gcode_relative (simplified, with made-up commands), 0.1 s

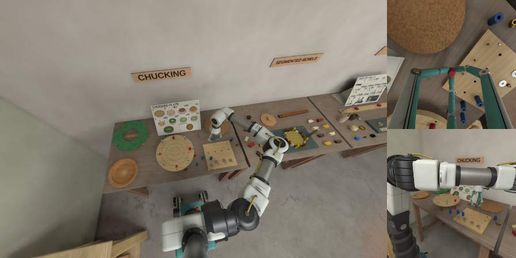R 555 -259 42, 0 0 -100, -100 -9 0, 15, tips 0 -14 198, 12 7 199, -12 7 199. Base. Head -10 58. Camera 90 -22 1005, 52 -9 -85, -17 -98 0

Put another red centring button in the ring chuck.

G91 G1 X-12.3 Y21.3 Z8.2 A0.0 B0.0 C0.0 S0.0
